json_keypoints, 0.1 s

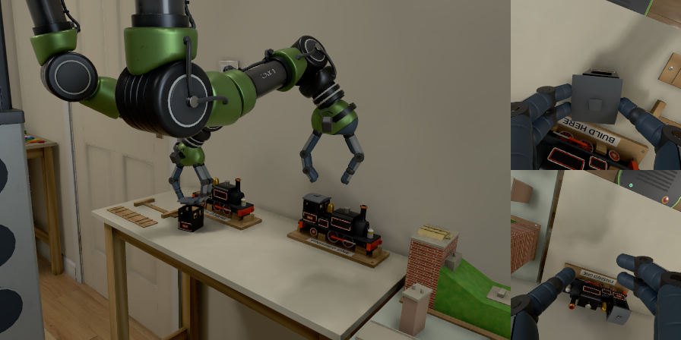R 454 -277 235, 0 0 -100, -42 91 0, 46, tips 0 -32 145, 12 31 147, -12 31 147. L 441 136 90, -7 -15 -99, -28 95 -13, 48, tips 0 32 145, 12 -33 146, -12 -33 146. Base. Camera -269 -682 452, 74 62 -25, 65 -76 4
{"right": {"points": [454.4, -277.2, 355.1, 468.4, -307.5, 235.2, 440.5, -247.3, 235.1], "thumb": [0.0, -32.1, 145.5], "index": [11.5, 31.5, 146.8], "middle": [-11.5, 31.4, 146.7]}, "left": {"points": [449.3, 153.7, 208.3, 431.6, 168.2, 85.6, 450.4, 103.2, 94.2], "thumb": [0.0, 32.3, 144.8], "index": [11.5, -33.0, 146.3], "middle": [-11.5, -33.0, 146.4]}, "base": [0.0, 0.0, 0.000]}

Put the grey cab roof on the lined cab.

{"right": {"points": [454.4, -277.3, 355.1, 468.3, -307.4, 235.2, 440.4, -247.4, 235.1], "thumb": [0.0, -31.4, 145.4], "index": [11.5, 31.7, 146.7], "middle": [-11.5, 31.6, 146.6]}, "left": {"points": [449.3, 152.1, 204.7, 433.6, 160.0, 83.0, 448.3, 108.7, 89.7], "thumb": [0.0, 21.5, 142.9], "index": [11.5, -24.4, 145.3], "middle": [-11.5, -23.2, 144.7]}, "base": [0.0, 0.1, 0.000]}
